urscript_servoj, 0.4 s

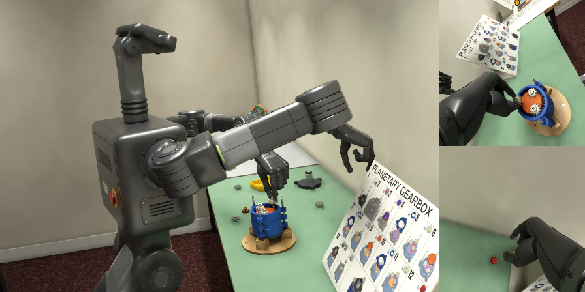R joints 111 24 -109 88 -109 87 -78, 577 -142 202, 1 0 -100, 79 -62 0, 20, tips 15 23 124, 15 72 126, 7 44 74, -10 40 66, -22 39 59. L joints 85 34 -85 116 88 -54 -8, 362 -21 145, 3 -5 -100, -3 100 -5, 2, tips 16 -33 125, 16 -57 127, 7 -45 65, -11 -42 58, -22 -41 52. Torso joints 292. Base. Camera -279 -1111 628, 40 88 -24, 89 -44 -12
servoj([1.9370, 0.4176, -1.8966, 1.5356, -1.9096, 1.5125, -1.3575]) # right
rq_move(202) # right
set_thumb([0.015, 0.023, 0.124]) # right
set_index([0.015, 0.072, 0.126]) # right
set_middle([0.007, 0.044, 0.074]) # right
set_ring([-0.010, 0.040, 0.066]) # right
set_little([-0.022, 0.039, 0.059]) # right
servoj([1.4894, 0.5905, -1.4821, 2.0298, 1.5389, -0.9403, -0.1316]) # left
rq_move(249) # left
set_thumb([0.016, -0.033, 0.125]) # left
set_index([0.016, -0.057, 0.127]) # left
set_middle([0.007, -0.045, 0.065]) # left
set_ring([-0.011, -0.042, 0.058]) # left
set_little([-0.022, -0.041, 0.052]) # left
set_torso([0.292])
set_base([0.000, 0.000, 0.0000])

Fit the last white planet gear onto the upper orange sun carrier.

servoj([1.9374, 0.4150, -1.8955, 1.5352, -1.9085, 1.5144, -1.3559]) # right
rq_move(203) # right
set_index([0.014, 0.071, 0.126]) # right
set_middle([0.007, 0.043, 0.074]) # right
set_little([-0.021, 0.040, 0.059]) # right
servoj([1.4861, 0.5942, -1.4832, 2.0319, 1.5369, -0.9388, -0.1339]) # left
rq_move(255) # left
set_thumb([0.017, -0.042, 0.122]) # left
set_index([0.018, -0.047, 0.123]) # left
set_little([-0.021, -0.041, 0.052]) # left
set_base([0.000, 0.000, -0.0003])
